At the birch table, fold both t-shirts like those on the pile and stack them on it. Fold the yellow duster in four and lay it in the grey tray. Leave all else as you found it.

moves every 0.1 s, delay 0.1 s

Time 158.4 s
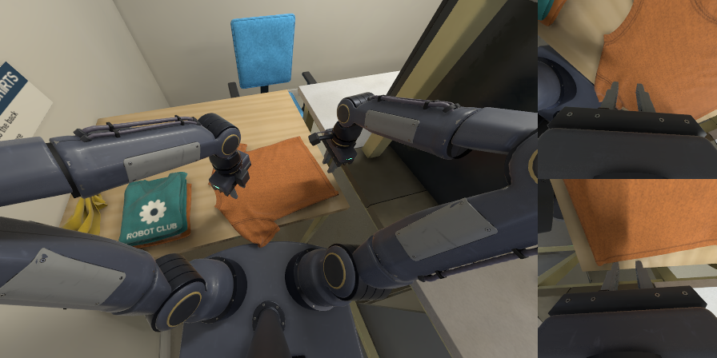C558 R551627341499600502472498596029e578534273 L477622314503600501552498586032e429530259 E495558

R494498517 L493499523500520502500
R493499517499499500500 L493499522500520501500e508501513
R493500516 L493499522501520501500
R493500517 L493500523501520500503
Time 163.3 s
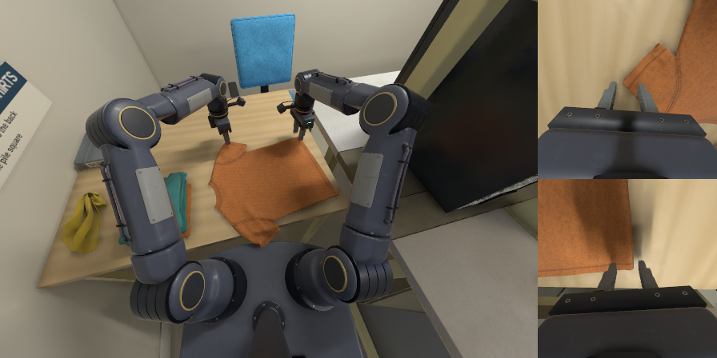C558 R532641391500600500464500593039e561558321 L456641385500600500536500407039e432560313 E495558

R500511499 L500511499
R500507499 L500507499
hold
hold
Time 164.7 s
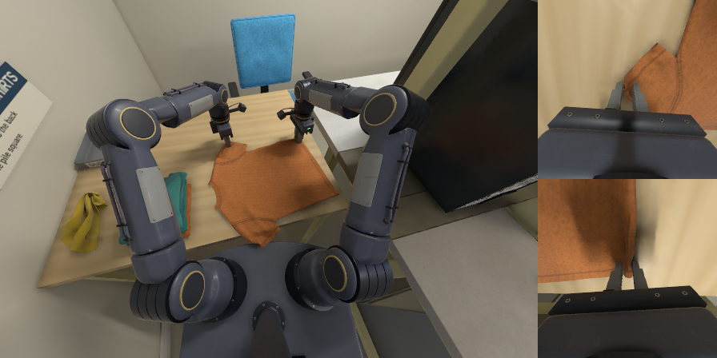C558 R533646389500600500464500593018e562558322 L456645383500600500536500407017e432561313 E495558

R501501496500500500493 L501501496500501500493
R502501495500500500493 L502501494500501500493
R502501494 L501502494
L501502495500500500495
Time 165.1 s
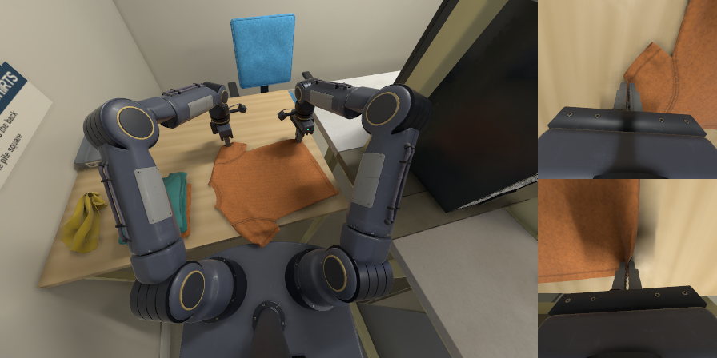C558 R533646388500600500464500593004e563557321 L457645382500600500536500407003e432559312 E495558

hold
hold
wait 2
R500498500 L500499501
R500495502500501500500 L499496505500501500500
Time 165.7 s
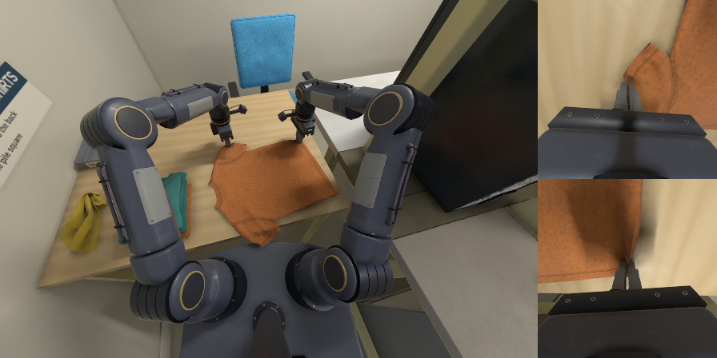C558 R533646387500600500464500593004e563557320 L457645381500600500536500407003e432559312 E495558

R499494506500503500500 L498495511500502500500
R498496508500503500500 L496496514500503500500
R497498510500503500500 L496498517500503500500
R496499510500503500500 L496499518501503500500
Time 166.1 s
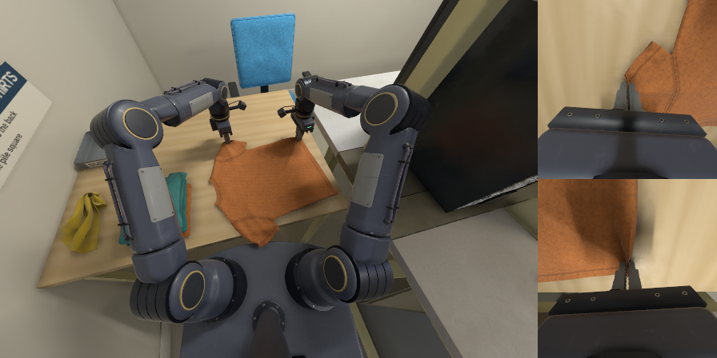C558 R533644390500600500468500595004e561559322 L456644387500600499532499405003e433563315 E495558

R496499510500503500500 L496499518501503501500
R496499510500503500500 L496499517500503501500
R496499510500503500500 L497499518500503500500
R496499510500503500500 L498500517500503500500
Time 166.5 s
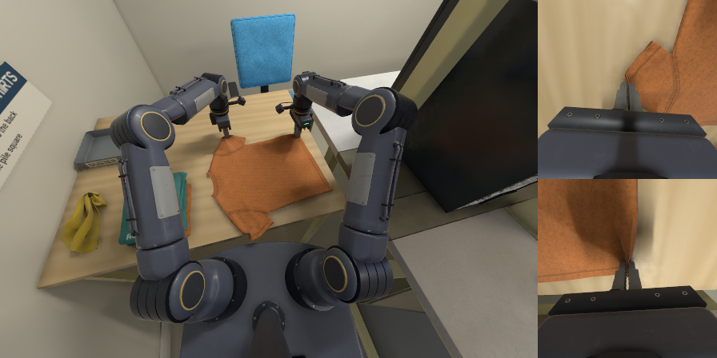C558 R531644394500600500471500596004e559561324 L454644394500600499529499404003e435568319 E495558

R497500508 L498500513501502500500
R498499505501501500500 L498499509
R499499502501501500500
L500499501500501500500
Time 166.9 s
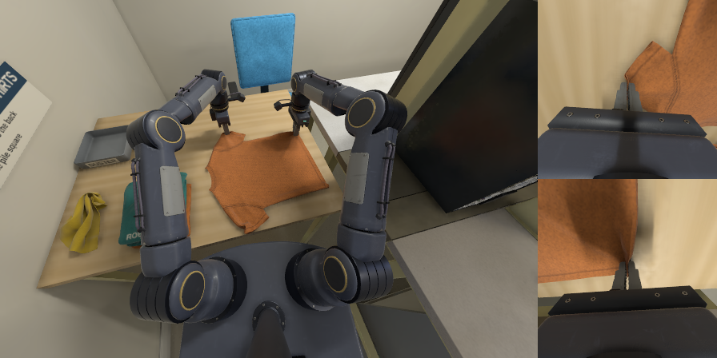C558 R530644397500600500474500597004e557564327 L453644399500600500527500404003e437574322 E495558

hold
hold
hold
R499499502 L499499502
R498499506 L498499506
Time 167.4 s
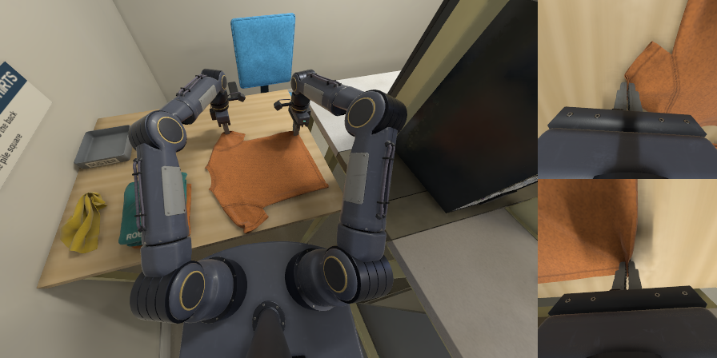C558 R530644398500600500474500597004e557564327 L453644399500600500526500403003e438575323 E495558

R497499508 L497499508
R498498506 L498497507
R499496503 L499493503
R499495501 L500489500
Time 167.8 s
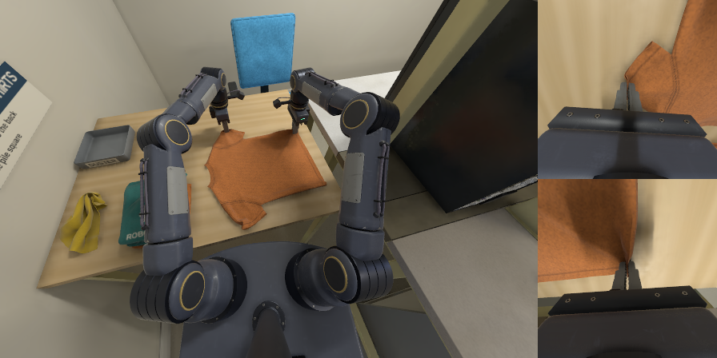C558 R529644400500600500474500597004e555566328 L453644402500600500526500403003e439578325 E495558

R500495499 L500487498
R500495498 L500485497
R500494497 L501484496
R500494497 L501483494
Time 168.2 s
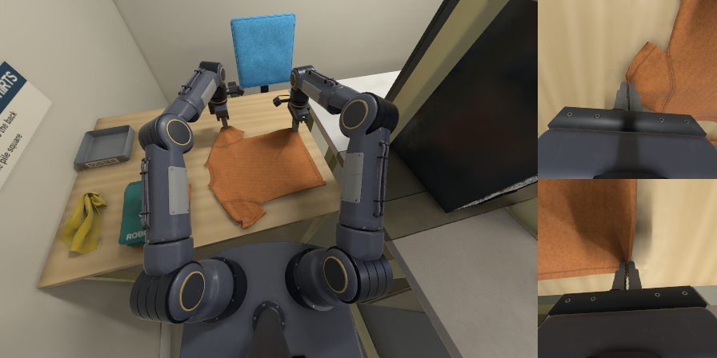C558 R529642401500600500474500597004e555566328 L453639402500600500526500403003e440577325 E495558

R501493497 L501483493
R501493496 L502483491
R501493495502500501500 L503481489502500501500
R501494495504500501500 L503481487504500501500
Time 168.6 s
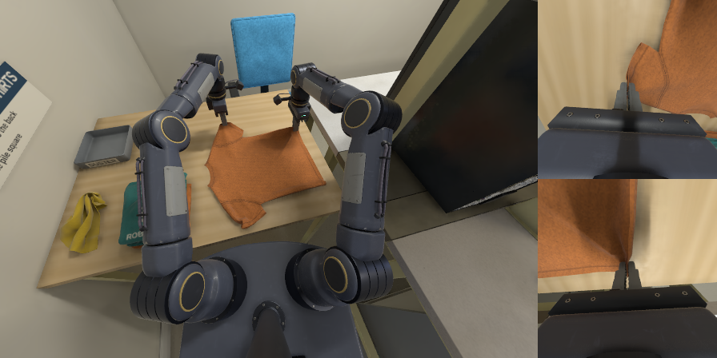C558 R529640400500600500474500597004e556565327 L453632400500600500526500403003e440573322 E495558

R502493494505500501500 L503481486505500501500
R502493493505500501500 L504482484505500501500
R502493492505500502500 L505483482505500501500
R502494491506500502500 L505483479506500501500
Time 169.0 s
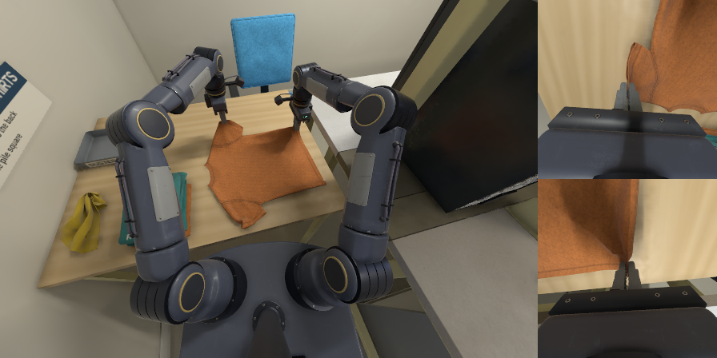C558 R530637398499600506474494596004e559559323 L455625395498600506526506404003e437562315 E495558

R502494490506500502500 L505484477506500502500
R503495490506500501500 L506486475506500502500
R504496489506500501500 L507488474506500502500
R504496488506500502500 L507490472506500501500
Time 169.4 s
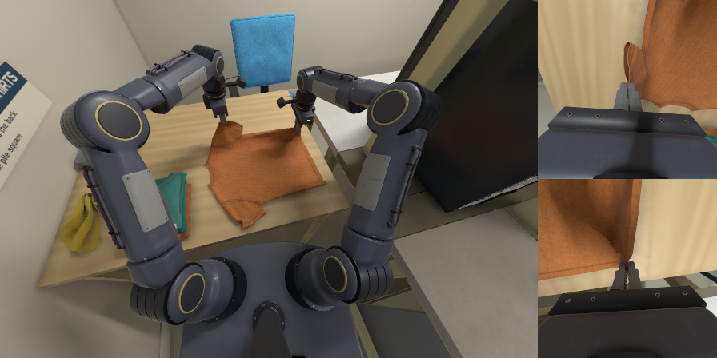C558 R531635394496599514474485595004e563553317 L457619386496599514526515405003e434550304 E495558

R503496488506500502500 L507492471506500501500
R503497488506500502500 L507495470506500502500
R503499488506500501500 L507498470506500502500
R503500488506500501500 L508500470506500501500
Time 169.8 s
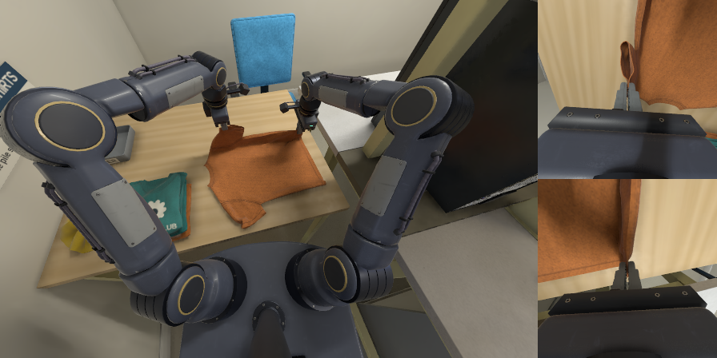C558 R532634390493597523475476594004e566548310 L460616375493597523525524406003e432542292 E495558

R503500488506500502500 L507503471506500501500
R503501488506500502500 L507506472506501502500
R503502489506500502500 L507508474506500502500
R502502489506500501500 L506510475506500502500
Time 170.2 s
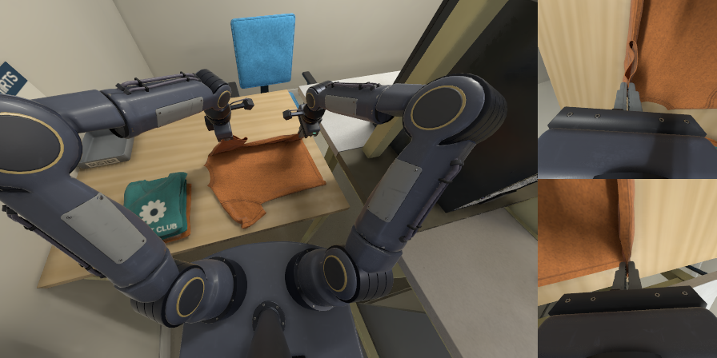C558 R534635385491594532476467591004e570543302 L464618362491594533524534409003e430535279 E495558

R503502490506500501500 L505511477505500501500
R502503491506500501500 L505512479505500501500
R501502495 L504507487
hold
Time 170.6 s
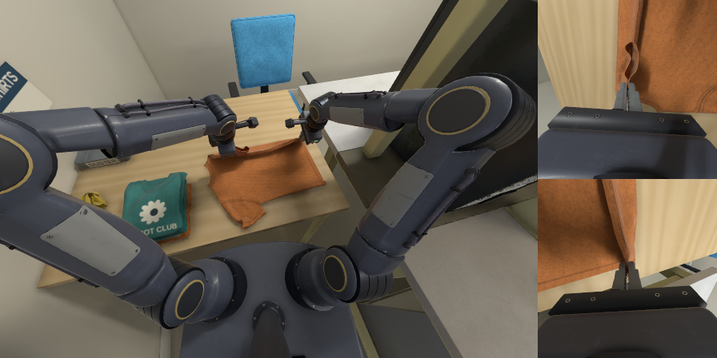C558 R535636381489591540476459588004e571541299 L466622353489591540524541412003e430534274 E495558

hold
R500499499
hold
hold
hold
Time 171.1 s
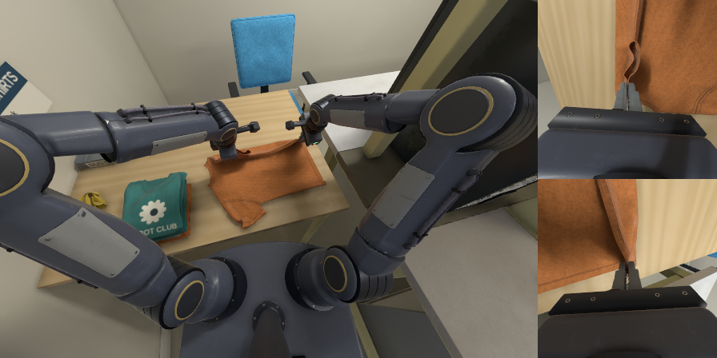C558 R535636381489591540476459588004e571541298 L466623353489591539524541412003e430534274 E495558

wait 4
R501501497502500501500 L501506492503500501500
R502503494505500502500 L503513485505500501500
R502504493506500502500 L504516483506501501500
R500504494505500501500 L504515486505501501500
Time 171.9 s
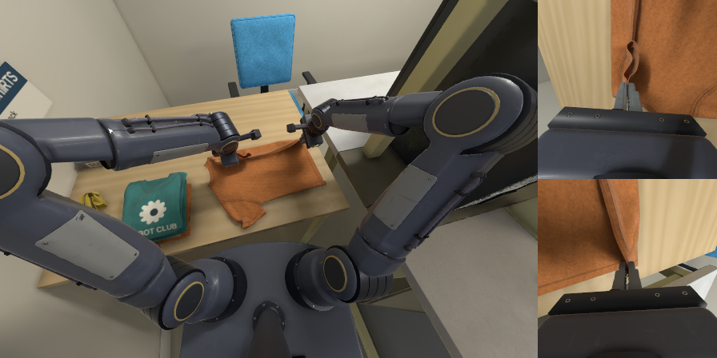C558 R535637380488589544477455586004e571540297 L467626349488589543523545414003e431533273 E495558

R500505495504500501500 L503517488505500502500
R501505496505500501500 L502517490504500502500
R502504496505500501500 L502515492504500501500
R500504497504500501500 L501514493504500501500
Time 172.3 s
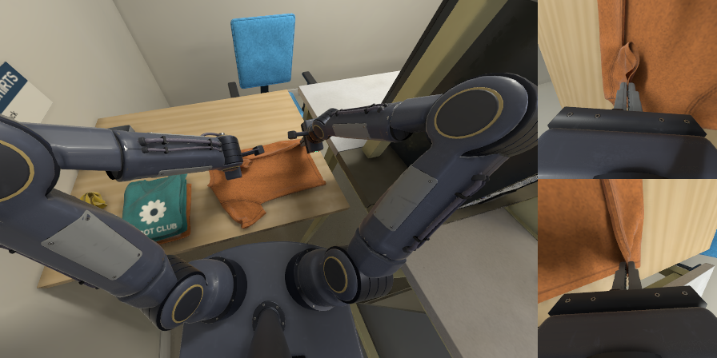C558 R536640378486585550478448582004e570539295 L468634345486586550522552417003e434533274 E495558

R500504498503500501500 L501514494504500501500
R500504498503500501500 L500513496504500501500
R500503498503500501500 L500511497503500501500
R500502498503500501500 L500510497503500501500
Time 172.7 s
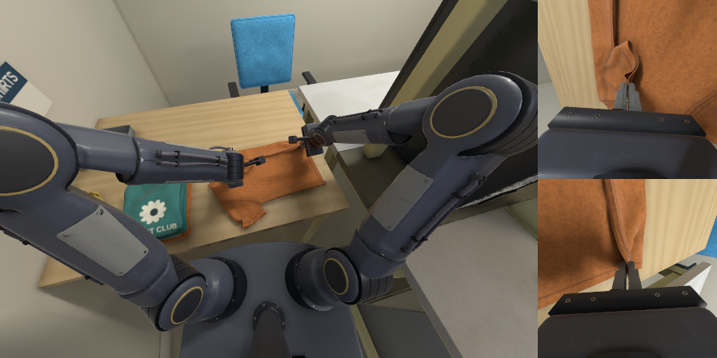C558 R536641378485583554479444580004e569538295 L468639343485583554521556420003e437533276 E495558

L500506498
R500500499
hold
hold
R499499499500500500506 L500499500500500500510
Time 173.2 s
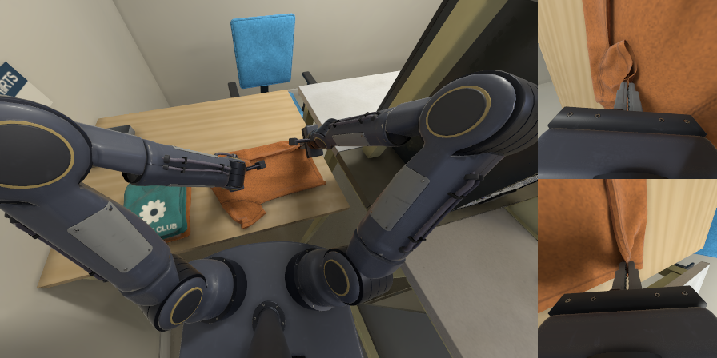C558 R536642378485582555479443579004e567538295 L468641343485582555521557421003e439533278 E495558

L500499500500500500508
hold
hold
hold
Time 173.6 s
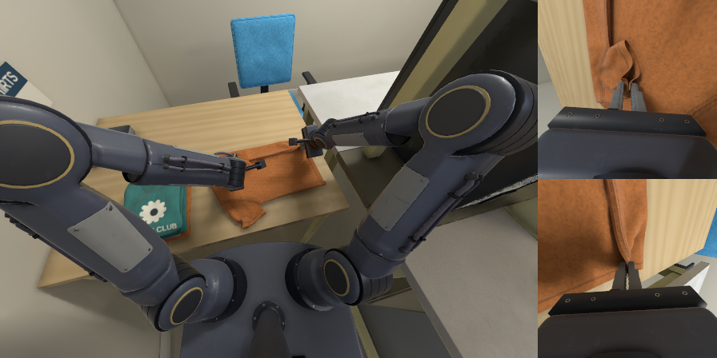C558 R536642378485582555479443579004e567538295 L469641343485582555521557421013e439533278 E495558

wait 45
R500499499500500500506 L500499499500500500506
hold
hold
hold
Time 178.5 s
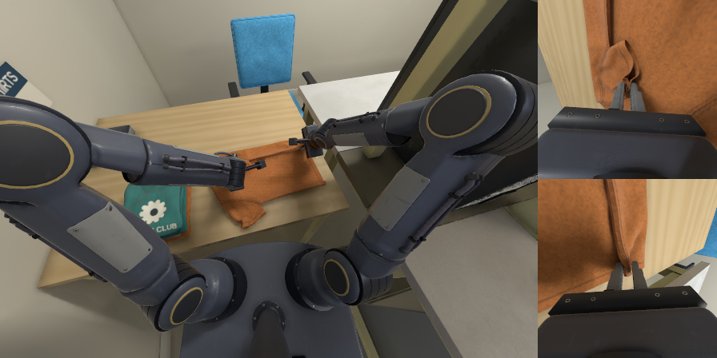C558 R536642378485582555479443579016e567538295 L469641343485582555521557421011e439533278 E495558

hold
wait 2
R500499498 L500499498
R501499497 L500499497
R501498495 L501498495
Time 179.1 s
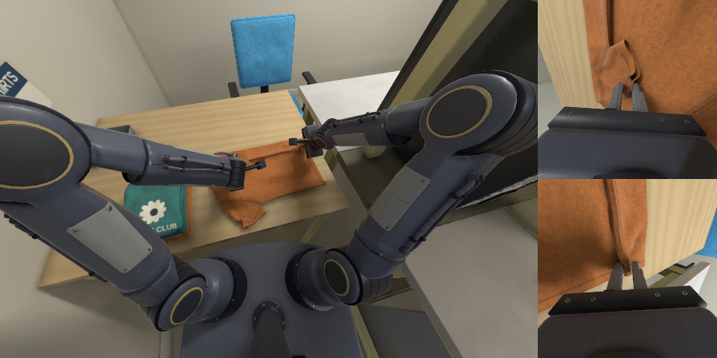C558 R536642377485582555479443579016e567538295 L469641343485582555521557421017e439533278 E495558

R502497493 L502497493
R502495490 L502495489
R503492487 L503493486
R504488483 L504489483
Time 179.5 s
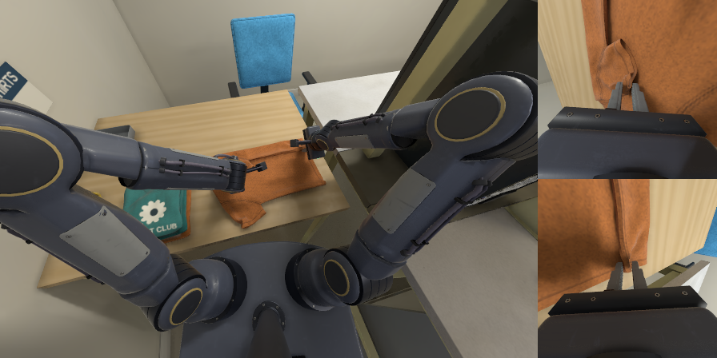C558 R537640374485582555479443579016e568537292 L469640340485582555521557421017e438533276 E495558

R504485481 L505485482
R505480480500500499500 L504479481
R504476482 L504477482
R502483488 L503484488
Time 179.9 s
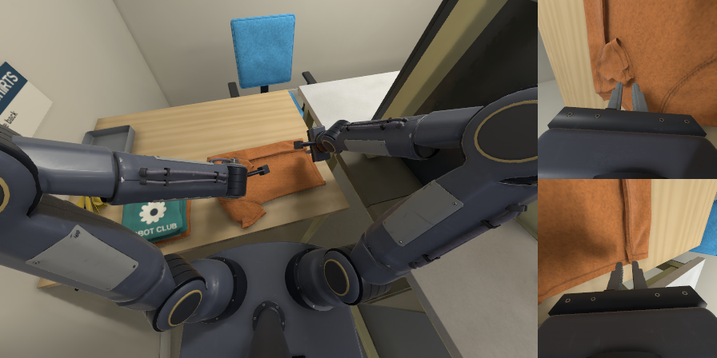C558 R539633367485582555479443579016e572534283 L471633332485582555521557421017e435531268 E495558

L501494495
L500499500
hold
R501498498500500500503 L500499498500500499503
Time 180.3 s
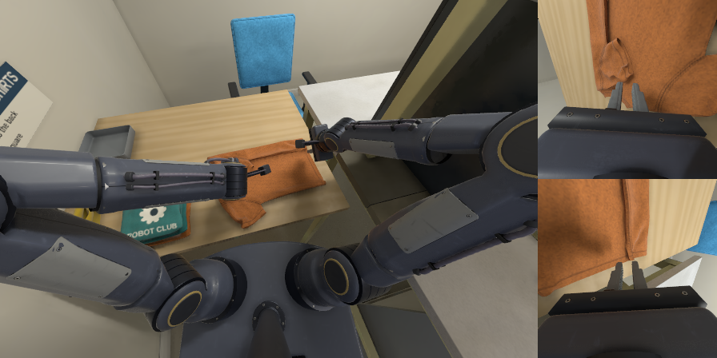C558 R539631365485582555479443579016e574534278 L472630331485582555521557421017e432531264 E495558

R503496493497500499500 L501496492497500499500
R505494486493500498509 L504493485493500498509
R507492478488500497500 L506491477488500497500
R509492473485500496515 L508492470485500496513
